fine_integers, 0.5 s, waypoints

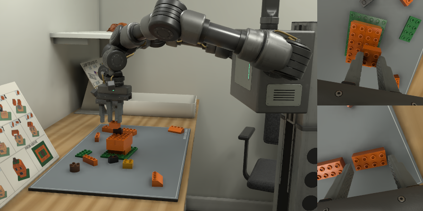R 631 -233 839, 0 0 -100, 88 -47 0, 61. L 596 50 916, 0 0 -100, 95 -31 0, 25. Base. Camera 533 1391 1242, -7 -98 -20, -100 6 2
63107,-23302,83944,26955,16102,-3,6138,59569,5021,91596,-25464,-18395,59,2451,0,0,0

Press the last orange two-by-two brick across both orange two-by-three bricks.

63111,-23305,83928,27022,15975,52,6139,59350,4878,89752,-25471,-18379,43,23,0,0,2
